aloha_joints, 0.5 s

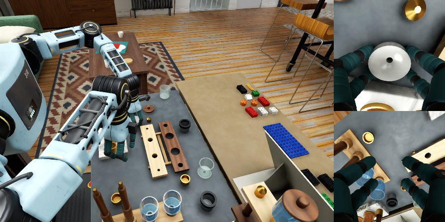R joints 112 60 -98 124 105 -93 3, 382 -201 230, 0 0 -100, 50 87 0, 35, tips 19 -26 131, 19 26 131, -19 26 131, -19 -25 131. L joints 92 37 -116 103 -94 65 -9, 445 138 19, 0 0 -100, 26 -97 0, 42, tips 18 29 131, 19 -29 131, -19 -28 131, -19 29 131. Torso joints 583. Base. Camera 408 -603 731, 20 72 -67, 97 -25 2
[1.609, 0.645, -2.023, 1.792, -1.639, 1.141, -0.153, 0.38, 0.018, 0.029, 0.131, 0.019, -0.029, 0.131, -0.019, -0.028, 0.131, -0.019, 0.029, 0.131, 1.951, 1.052, -1.705, 2.167, 1.834, -1.628, 0.058, 0.31, 0.019, -0.026, 0.131, 0.019, 0.026, 0.131, -0.019, 0.026, 0.131, -0.019, -0.025, 0.131, 0.583, 0.000, 0.000, 0.000]

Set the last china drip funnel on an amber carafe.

[1.641, 0.661, -2.005, 1.819, -1.614, 1.174, -0.162, 0.24, 0.018, 0.023, 0.129, 0.019, -0.019, 0.129, -0.019, -0.020, 0.129, -0.019, 0.019, 0.129, 1.951, 1.053, -1.705, 2.168, 1.834, -1.628, 0.059, 0.32, 0.019, -0.025, 0.131, 0.019, 0.026, 0.131, -0.019, 0.026, 0.131, -0.019, -0.026, 0.131, 0.583, 0.000, 0.000, 0.000]
